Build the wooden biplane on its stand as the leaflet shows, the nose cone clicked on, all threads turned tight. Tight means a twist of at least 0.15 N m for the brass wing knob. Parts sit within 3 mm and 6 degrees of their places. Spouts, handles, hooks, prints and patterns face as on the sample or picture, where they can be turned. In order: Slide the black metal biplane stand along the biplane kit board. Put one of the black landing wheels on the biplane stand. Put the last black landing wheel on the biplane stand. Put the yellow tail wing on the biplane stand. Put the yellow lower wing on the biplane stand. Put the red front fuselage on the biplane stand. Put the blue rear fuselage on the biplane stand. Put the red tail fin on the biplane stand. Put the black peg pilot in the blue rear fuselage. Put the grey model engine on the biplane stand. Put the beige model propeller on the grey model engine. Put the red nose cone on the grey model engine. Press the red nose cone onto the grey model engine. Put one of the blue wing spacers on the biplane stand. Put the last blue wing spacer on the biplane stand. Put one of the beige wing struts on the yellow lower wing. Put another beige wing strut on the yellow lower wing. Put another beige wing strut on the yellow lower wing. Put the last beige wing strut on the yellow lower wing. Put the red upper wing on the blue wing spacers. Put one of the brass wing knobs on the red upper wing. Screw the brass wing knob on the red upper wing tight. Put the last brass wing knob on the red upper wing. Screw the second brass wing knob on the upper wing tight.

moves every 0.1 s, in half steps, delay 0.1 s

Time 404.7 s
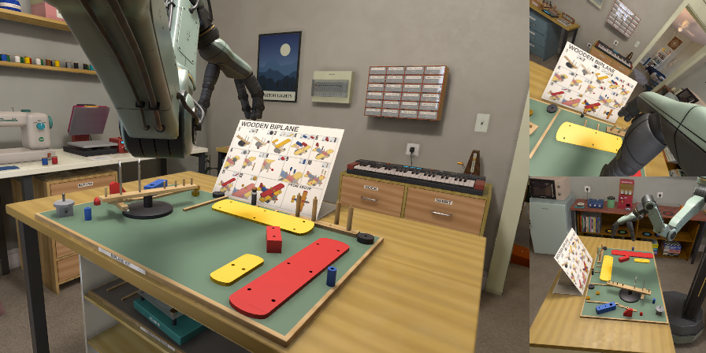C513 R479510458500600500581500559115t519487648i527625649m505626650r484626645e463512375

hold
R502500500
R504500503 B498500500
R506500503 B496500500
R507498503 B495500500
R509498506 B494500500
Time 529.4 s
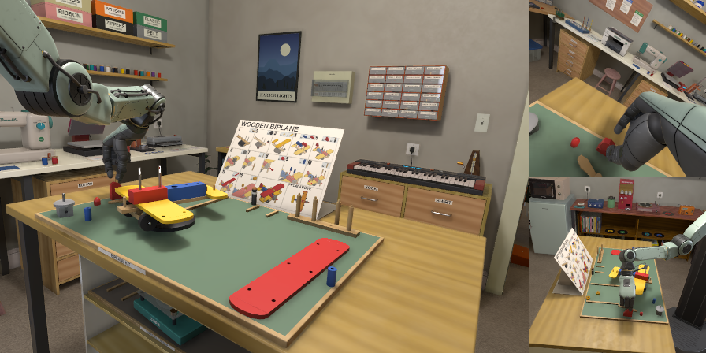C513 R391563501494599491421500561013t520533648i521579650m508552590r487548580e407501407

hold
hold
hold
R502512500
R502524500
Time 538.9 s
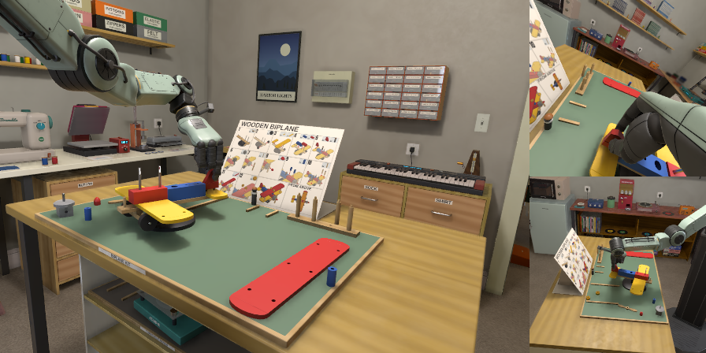C513 R468554478511599505561497421000t519545648i521570650m508554576r486551567e416489415

hold
hold
R500500500
hold
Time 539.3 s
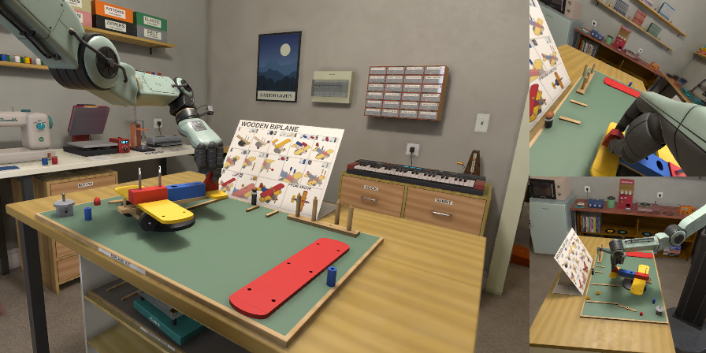C513 R468555478511599504561496421000t519545648i521570650m508554576r486551567e416489415

hold
Rt502507498i501493498
Rt500501500i500499500
Rt500499500i500501500
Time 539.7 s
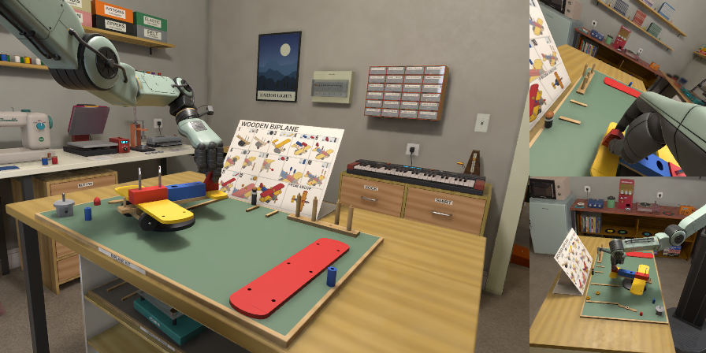C513 R468555478511599504561497421000t519544648i521571650m508554576r486551567e416489415

hold
Rt500499500i500501500
hold
Rt500495500i499505500m500500501r500500501
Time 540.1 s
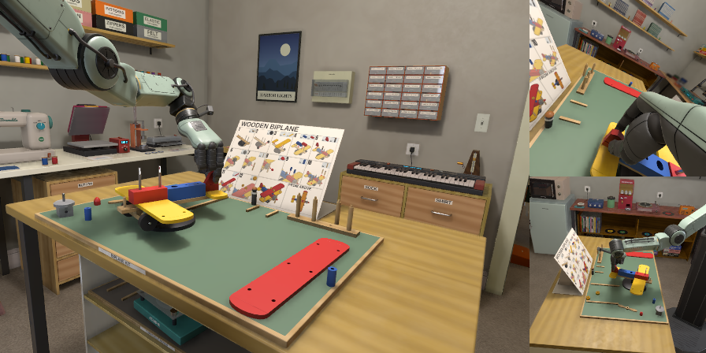C513 R468555478511599504561497421002t519543648i521573650m508554576r486551567e416489415

Rt500492500i499507500m500500502r500498506
Rm500499508r500499506
Ri500502500m500499505r500499507
Rt501498500m500499508r500499506
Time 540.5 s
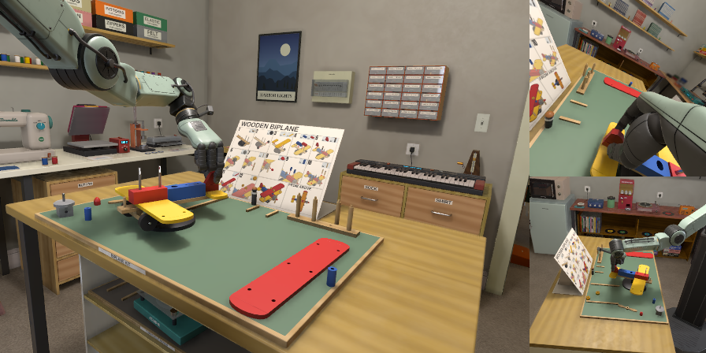C513 R468555478511599504561497421011t519536648i520579650m508553579r487550572e416489415

Rm499500506r500499505
Rt500499500m499500506r500499503
hold
hold
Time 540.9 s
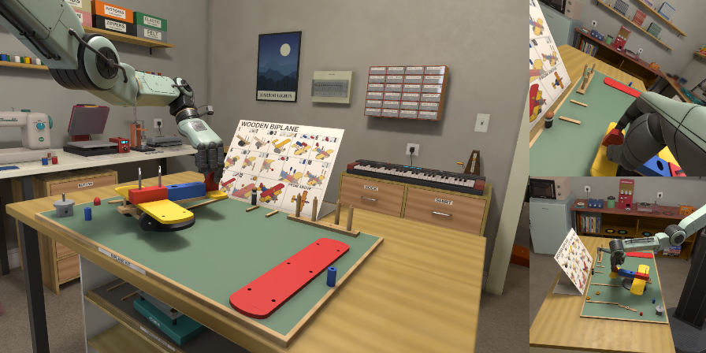C513 R468555478511599504561497421013t520534648i521579650m508552588r487549579e416489415

R498486500t500497500i499501500
R498470500500498500500
R508456501500488500500t500498500
R521450506500474500500
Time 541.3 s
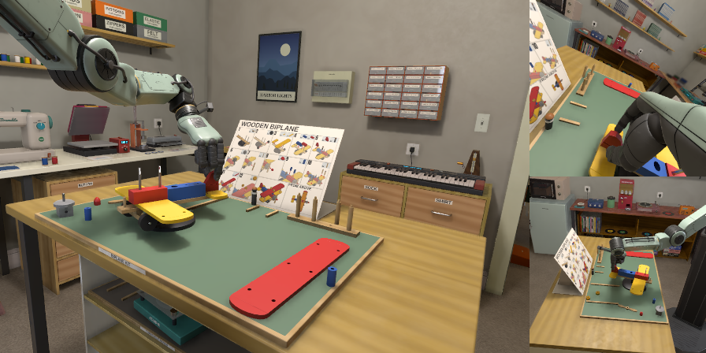C513 R468550479511599505563497422016t519532648i520580650m508552589r487548579e416491413

R536458513500460500500
R543472520500450498500
R544486525500444498500
R544496527500444500500
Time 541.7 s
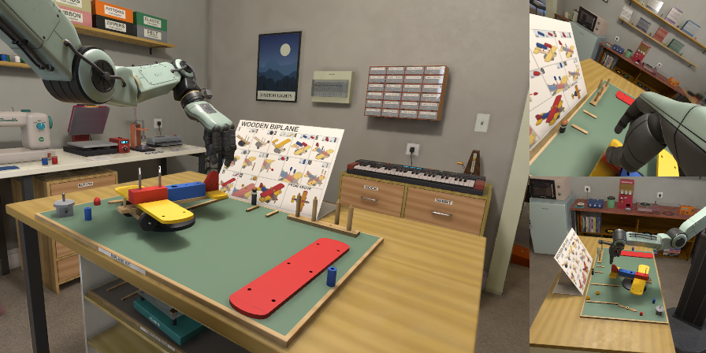C513 R476542482509599508584497447016t519531648i520580650m508552589r487548579e417497408

R543502529500444500500
R543510530502442500500
R541516532502444500500
R539522532502444500500
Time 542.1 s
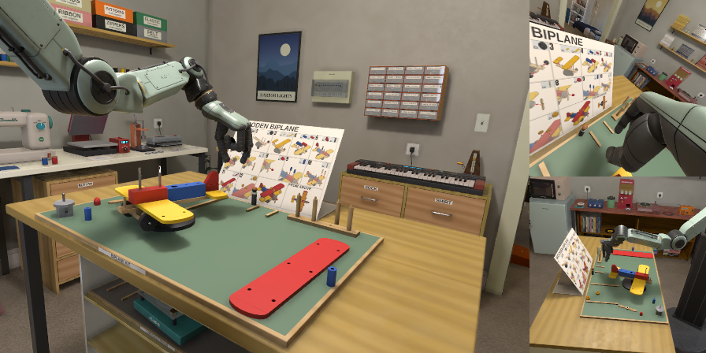C513 R485543489504599510599497487016t519531648i520580650m508552589r487548579e422501403

R536526533504444503500
R536532533504444503500
R535536533504446503500
R531540532504448503500
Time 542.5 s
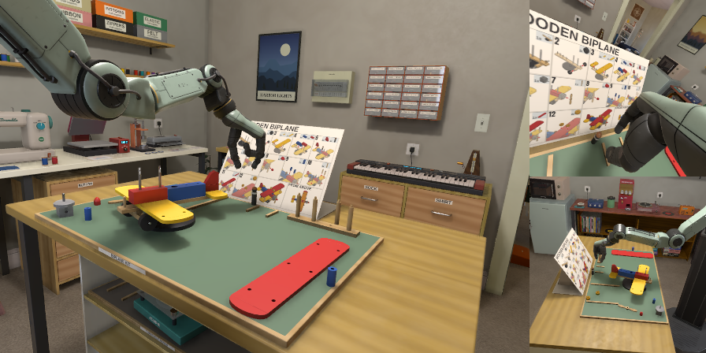C513 R492548495498599511597499525016t519531648i520580650m508552589r487548579e427501400

R525542529504456503500
R518540522504466501500
R512532512504480501500
R503524507504492501500
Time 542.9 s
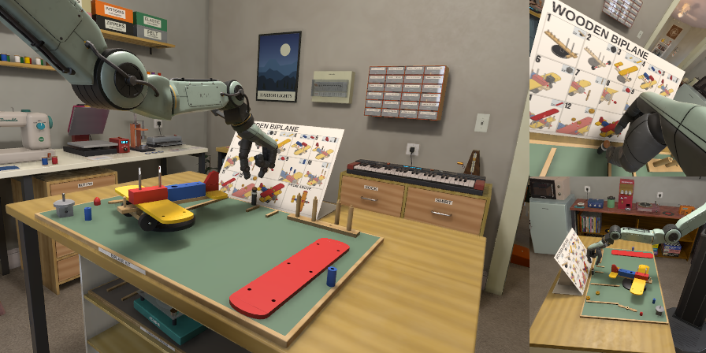C513 R498558501493599510582500557016t519531648i520580650m508552589r487548579e435495401

R500518502
R500514500502500500500
R500506500
hold
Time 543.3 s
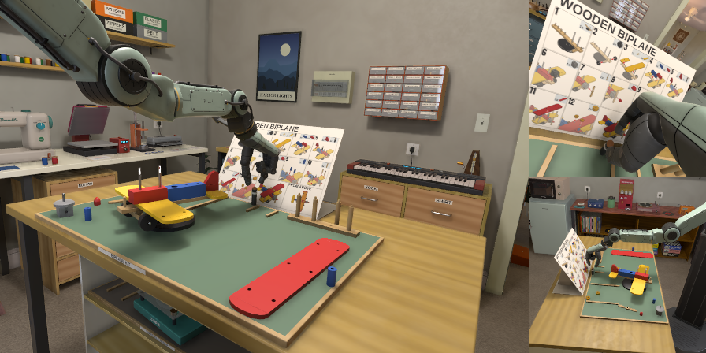C513 R498561502492599511581500559016t519531648i520580650m508552589r487548579e436495401

hold
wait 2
R500508500
R500518500
R500524498
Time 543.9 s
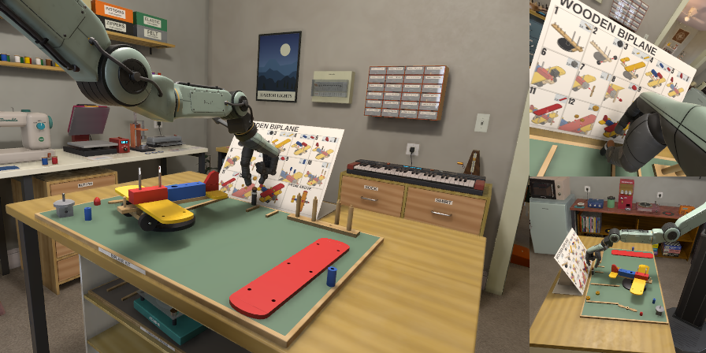C513 R498563502492599512581500559016t519531648i520580650m508552589r487548579e436495402

R498524498
R498520500
R500516502
R500510500
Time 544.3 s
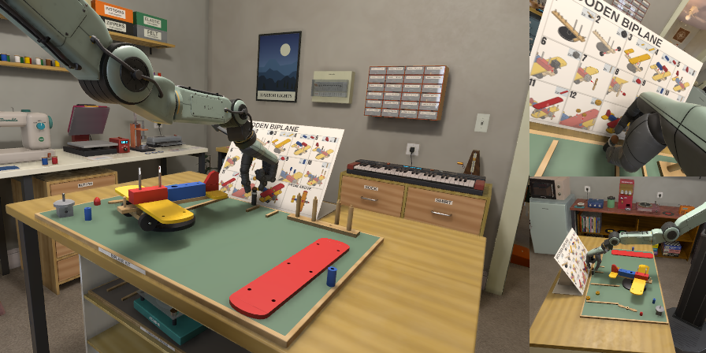C513 R498568502492599512581500558016t519531648i520580650m508552589r487548579e437493403

hold
hold
hold
Rt500503500i500496500
Rt500505500i500495500
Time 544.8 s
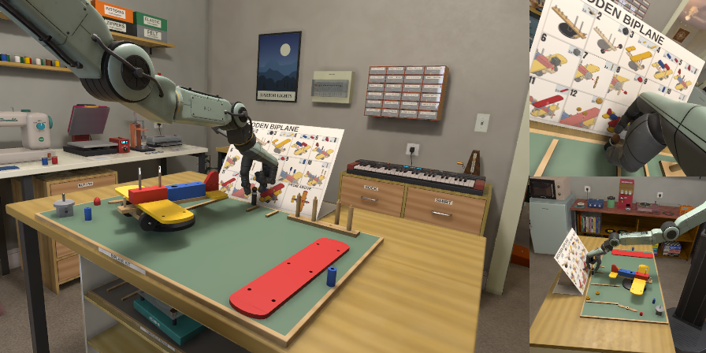C513 R498569502492599512581500558016t519532648i520580650m508552589r487548579e437493403

Ri501495500
Rt500504500i501494500
Rt500503500i501495500
Rt500503500i500495500
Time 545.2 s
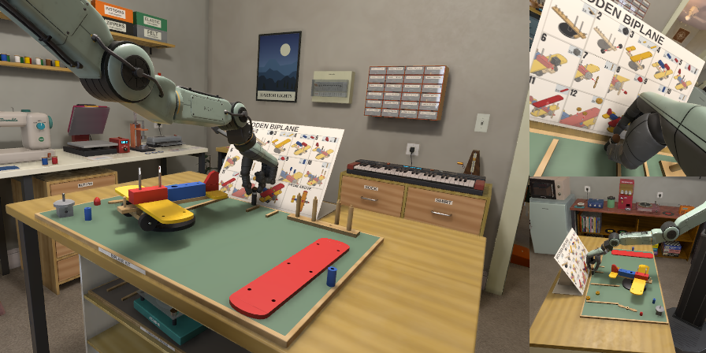C513 R498569502492599512581500558007t519537648i521573650m508552589r487548579e437493403

Rt500503500i500495500
Rt500504500i500494500
Rt500502500i500497499
Rt500505498i501494497m500500498r500500498
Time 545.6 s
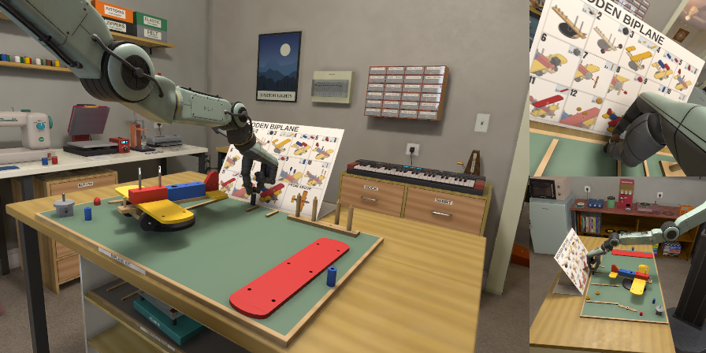C513 R498569502492599512581500558003t519539649i521569651m507552589r487548579e437493403

Rt501507498i501493497m501500496r500500496
Rt501509498i501492498
Ri501493498m500500496r500500497
Rm500500496r500500497
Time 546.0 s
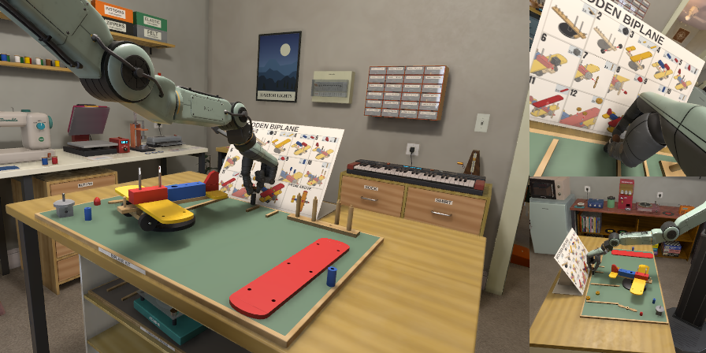C513 R498569502492599512581500558001t519540649i522568650m508552585r487548575e437493403

Rm500500496r500500497
Rt501507498m500500496r500501497
Rm500500496r500501497
R500492500
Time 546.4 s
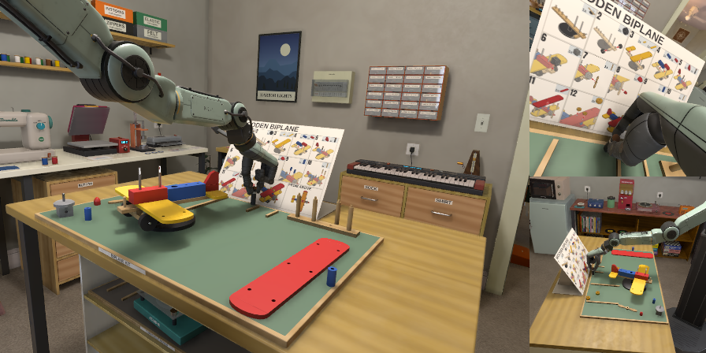C513 R498569502492599512581500558002t519540649i522568650m508553580r487549572e437493403

R500478500m500501497r500501497
R498460498500496500500
R495440495500490500500
R488430488502484500500m500500499r500502499
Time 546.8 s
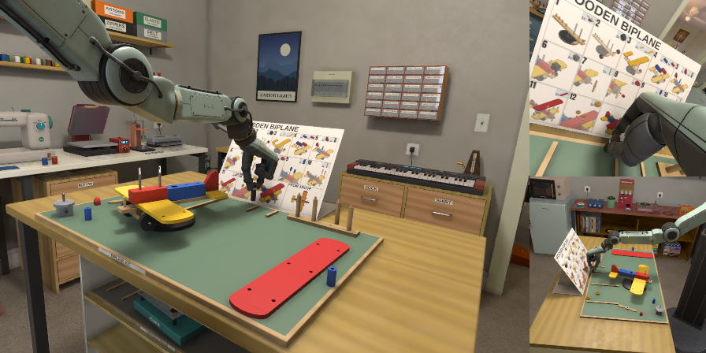C513 R498562502492599511580499560002t519540649i522568650m508554577r487550568e436497400

R479432480502476498500
R473438472502468498500
R465442467502460500500
R460448464502456500500
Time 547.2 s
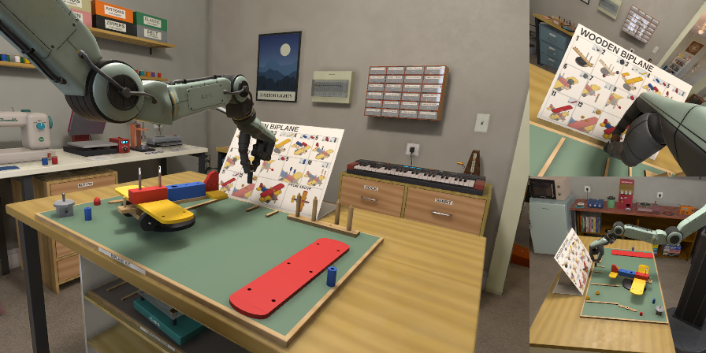C513 R493547497492599512566497575002t519540649i522568650m508554576r487552567e434504392

R456454461502454498500
R453460459502454498500
R449466458500454500500
R447470457500454500500
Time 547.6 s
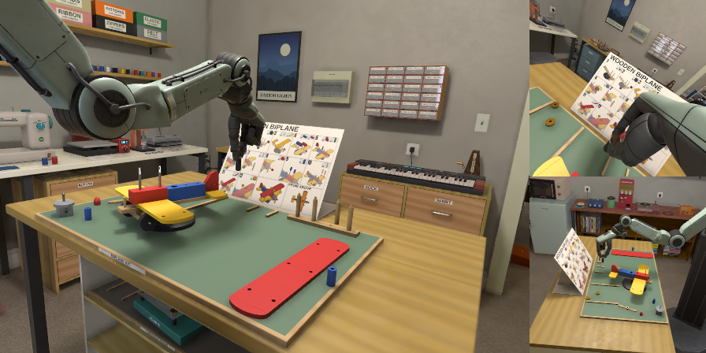C513 R483537488490599510537494593002t519540649i522568650m508554576r487552567e433510386

R445476455498454500500
R443478455498454502500
R439484454498454502500
R438488452496456501500
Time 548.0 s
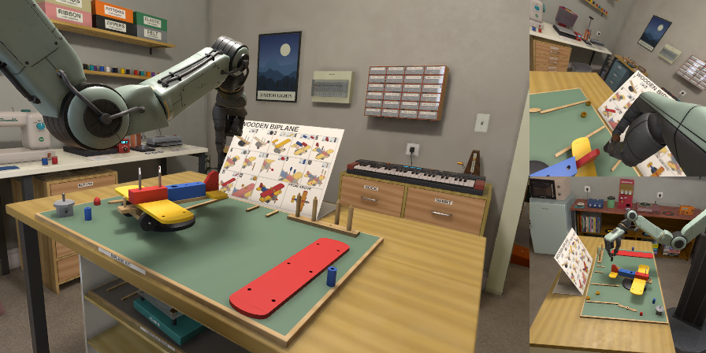C513 R470532478489599506503494600002t519540649i522568650m508554576r487552567e432513382

R436494451494458501500
R434502453494460501500
R434514453493462503500
R437528456493464503500
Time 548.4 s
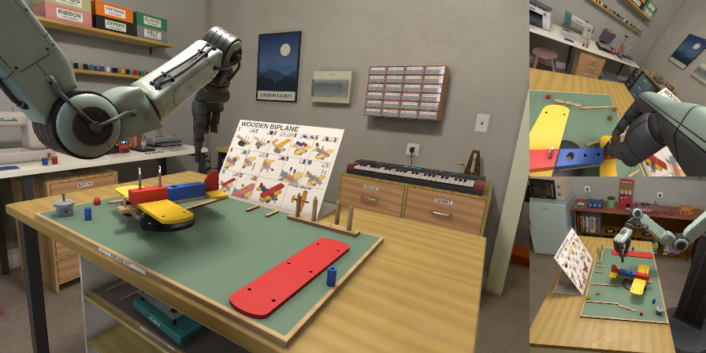C513 R456531467489599500472497596002t519540649i522568650m508554576r487552567e428516378

R449542466495474503500
R465550479495484503500
R483540491
R496528497498498502500
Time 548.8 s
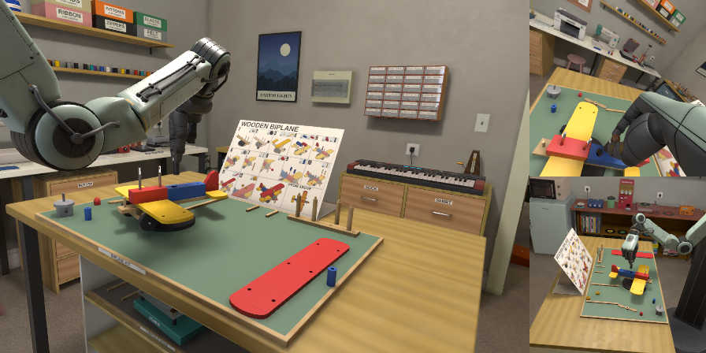C513 R446540460488599495456500590002t519540649i522568650m508554576r487552567e424519375

R500518500
R500510500
hold
Rt502508498i501494498
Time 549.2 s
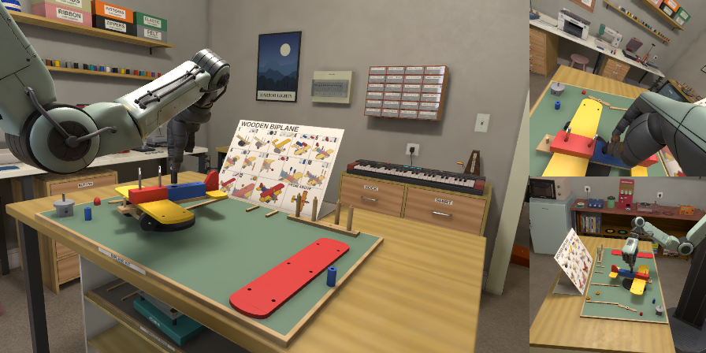C513 R446544460488599494456500590002t519540649i522568650m508554576r487552567e424519374

hold
hold
R500502498
R500502498504500501500
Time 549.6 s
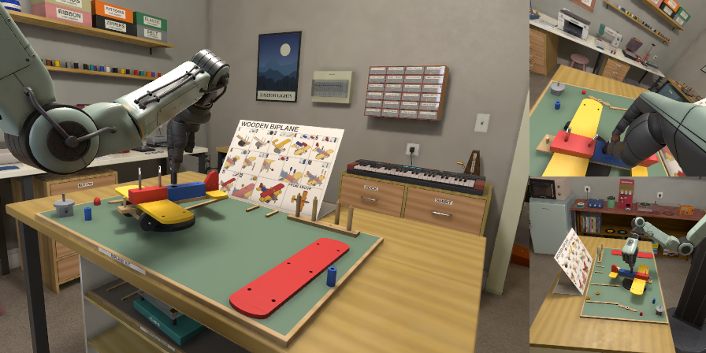C513 R446544460488599494456500590002t520540649i522568650m508554576r487552567e424519374

R503504496506500501500
R503506496504500503500
R500506498504500503500
R500506500
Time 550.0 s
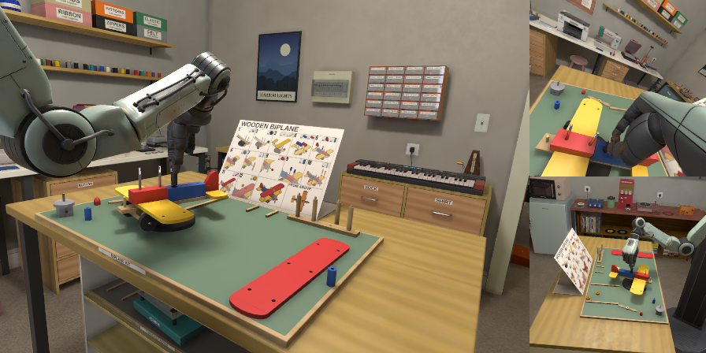C513 R447545459486599497456497590002t520540649i522568650m508554576r487552567e423520372

R500506500
R500508500
R500508500
hold
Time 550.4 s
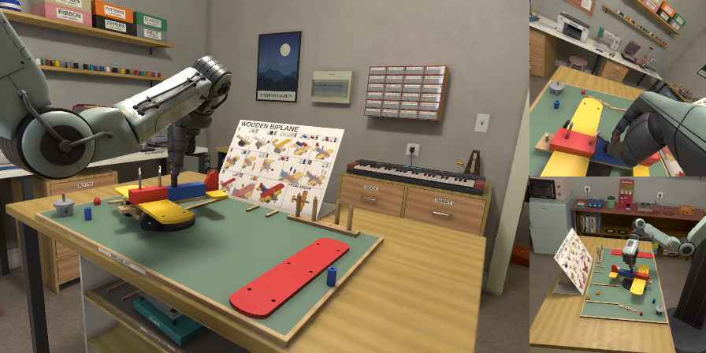C513 R447547459486599498456496590002t520540649i522568650m508554576r487552567e423521372

R498502500
hold
hold
hold
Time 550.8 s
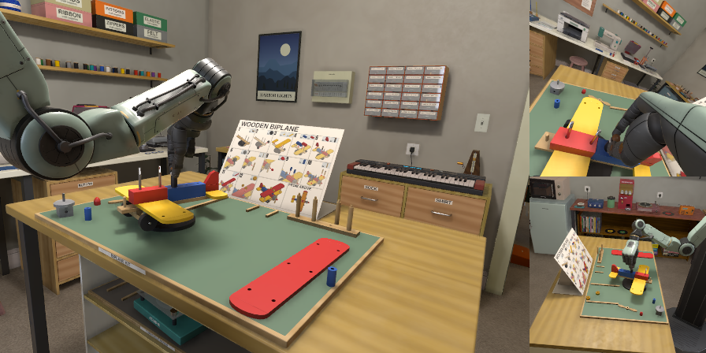C513 R447547459486599498456496590002t520540649i522568650m508554576r487552567e423521372

R500502498
R500508498
R500510500
R500510500
R500512500502500498500
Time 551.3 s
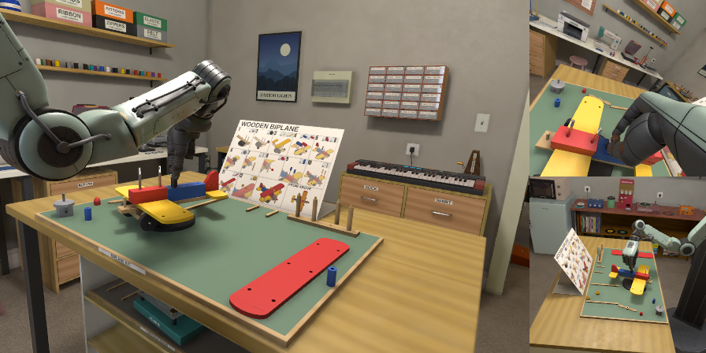C513 R447549459486599498456496590002t520540649i522568650m508554576r487552567e423521371

R500512500
R498510498
R498510498
R500512500
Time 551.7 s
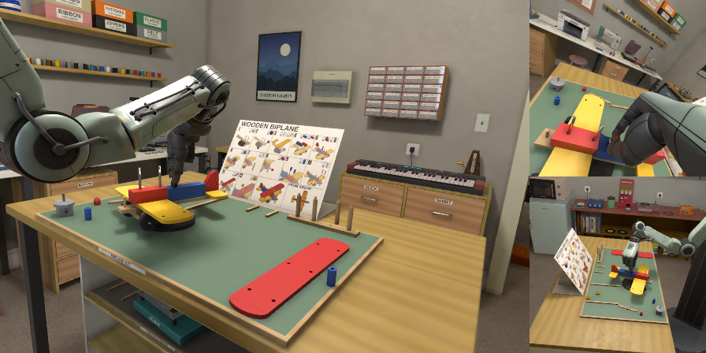C513 R447551459487599499456495590002t520540649i522568650m508554576r487552567e422522370

R500510500502500500500
R500508500
hold
hold
